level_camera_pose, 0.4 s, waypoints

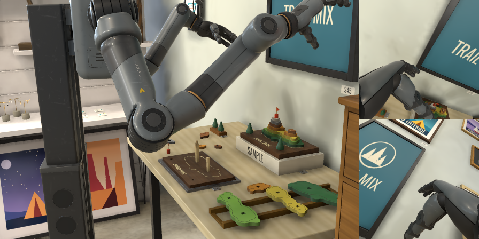R 378 68 1128, 76 44 47, 45 -89 11, 96, tips 17 -13 122, 29 106 123, 6 107 125, -18 107 121. L 188 161 1671, 51 54 -67, -71 -17 -68, 96, tips 17 13 122, 29 -106 123, 6 -107 125, -18 -107 121. Base. Camera 566, -1 27 96, 100 3 0
R594517532576544547545411511096t500500500i500500500m500500500r500500500 L547540668551554433429483432096t500500500i500500500m500500500r500500500 B500500500

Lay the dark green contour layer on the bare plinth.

R597560537542583537582448525096
